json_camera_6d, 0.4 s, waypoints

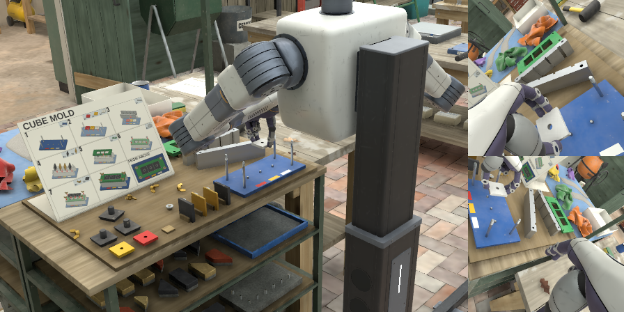R 302 -192 1996, 4 91 41, -99 0 11, 96, tips 15 -11 123, 23 106 124, 6 106 125, -10 40 66, -21 39 59. L 87 -48 1863, 3 91 41, 69 27 -67, 44, tips 15 -16 125, 24 -75 125, 6 -75 125, -10 -43 56, -22 -42 51. Base. Camera 861, -4 -91 -41
{"right": {"position": [0.302, -0.192, 1.996], "rotation": [-0.105, 0.411, -0.906, -0.994, -0.004, 0.113], "gripper": 0.096, "thumb": [0.015, -0.011, 0.123], "index": [0.023, 0.106, 0.124], "middle": [0.006, 0.106, 0.125], "ring": [-0.010, 0.040, 0.066], "little": [-0.021, 0.039, 0.059]}, "left": {"position": [0.087, -0.048, 1.863], "rotation": [0.720, -0.302, 0.624, 0.693, 0.272, -0.668], "gripper": 0.044, "thumb": [0.015, -0.016, 0.125], "index": [0.024, -0.075, 0.125], "middle": [0.006, -0.075, 0.125], "ring": [-0.010, -0.043, 0.056], "little": [-0.022, -0.042, 0.051]}, "base": [0.000, 0.000, 0.000]}

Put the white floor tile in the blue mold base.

{"right": {"position": [0.302, -0.192, 1.995], "rotation": [-0.105, 0.411, -0.906, -0.994, -0.005, 0.113], "gripper": 0.096, "thumb": [0.015, -0.012, 0.123], "index": [0.023, 0.106, 0.124], "middle": [0.006, 0.105, 0.125], "ring": [-0.010, 0.040, 0.066], "little": [-0.021, 0.039, 0.059]}, "left": {"position": [0.122, -0.004, 1.922], "rotation": [0.722, -0.308, 0.620, 0.691, 0.276, -0.668], "gripper": 0.029, "thumb": [0.015, -0.026, 0.124], "index": [0.023, -0.070, 0.125], "middle": [0.006, -0.071, 0.124], "ring": [-0.010, -0.043, 0.056], "little": [-0.021, -0.042, 0.051]}, "base": [0.000, 0.000, 0.000]}
